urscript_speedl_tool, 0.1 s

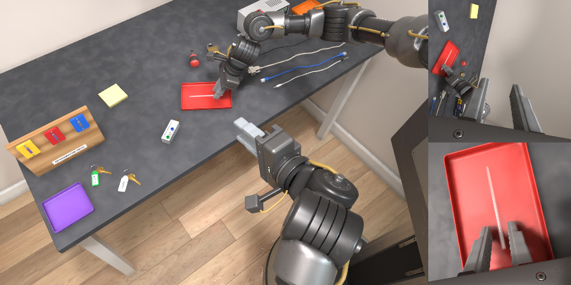R 11 864 731, -42 91 -3, -6 1 100, 22. L 57 513 335, -55 28 79, -20 -96 21, 30. Camera 888, 0 86 52, 100 0 0

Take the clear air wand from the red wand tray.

speedl(in_tool([-0.002, 0.002, 0.015, 0.00, 0.00, 0.00]), a=5) # right
rq_move(203) # right
speedl(in_tool([0.000, 0.000, 0.000, 0.00, 0.00, 0.00]), a=5) # left
rq_move(185) # left
